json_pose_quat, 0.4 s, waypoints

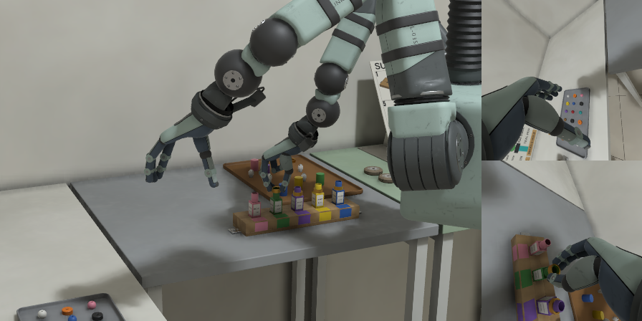R 448 -185 891, 0 0 -100, 100 -7 0, 14, tips 12 26 104, 20 52 106, 5 53 105, -8 37 47. L 433 288 1053, 0 0 -100, -100 0 0, 81, tips 13 10 103, 18 -89 104, 3 -89 105, -11 -90 102. Base. Camera -109 1373 1444, 36 -89 -29, -92 -38 0
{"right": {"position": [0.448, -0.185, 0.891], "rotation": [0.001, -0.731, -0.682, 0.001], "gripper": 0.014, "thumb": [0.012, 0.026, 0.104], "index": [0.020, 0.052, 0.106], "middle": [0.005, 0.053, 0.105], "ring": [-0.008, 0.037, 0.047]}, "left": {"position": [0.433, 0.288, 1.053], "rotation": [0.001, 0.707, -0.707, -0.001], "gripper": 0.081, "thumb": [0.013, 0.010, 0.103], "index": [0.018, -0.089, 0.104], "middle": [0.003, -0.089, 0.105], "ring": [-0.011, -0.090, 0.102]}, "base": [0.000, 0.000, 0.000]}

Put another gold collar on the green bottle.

{"right": {"position": [0.448, -0.185, 0.879], "rotation": [0.001, -0.731, -0.682, 0.000], "gripper": 0.000, "thumb": [0.014, 0.037, 0.101], "index": [0.019, 0.044, 0.104], "middle": [0.005, 0.048, 0.104]}, "left": {"rotation": [0.001, 0.707, -0.707, 0.000]}}
